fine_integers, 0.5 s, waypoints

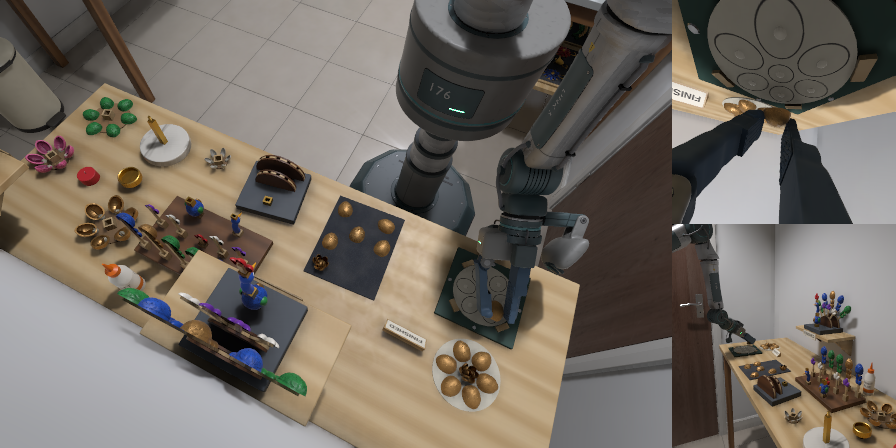R 587 281 54, 70 35 -63, -39 92 9, 26. Base. Camera 872 79 699, -40 -20 -89, -49 87 3
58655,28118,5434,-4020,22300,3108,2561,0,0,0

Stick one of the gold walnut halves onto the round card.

58731,28204,4011,-3414,22395,2758,1897,5,2,1
